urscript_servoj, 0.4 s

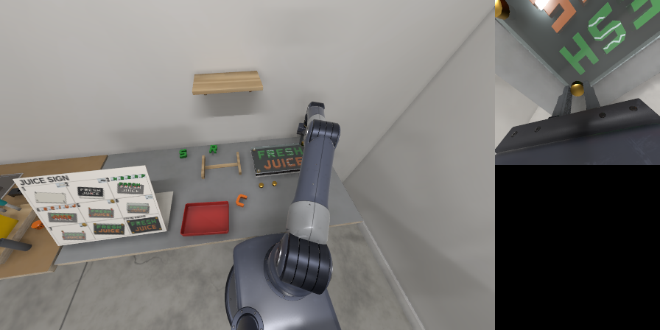R joints 25 79 24 0 77 0, 670 -286 55, 0 0 -100, 42 91 -1, 25. Torso joints 590. Base. Head -8 52. Camera 16 142 749, 61 -8 -79, -14 -99 0
servoj([0.4367, 1.3787, 0.4205, -0.0053, 1.3414, -0.0038])
rq_move(198)
set_torso([0.590])
set_base([0.000, 0.000, 0.0000])
set_head([-0.1390, 0.9093])

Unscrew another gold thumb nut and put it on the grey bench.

servoj([0.4357, 1.3732, 0.4287, -0.0048, 1.3366, -0.6319])
rq_move(221)
set_base([0.000, 0.000, 0.0001])
set_head([-0.1378, 0.9087])
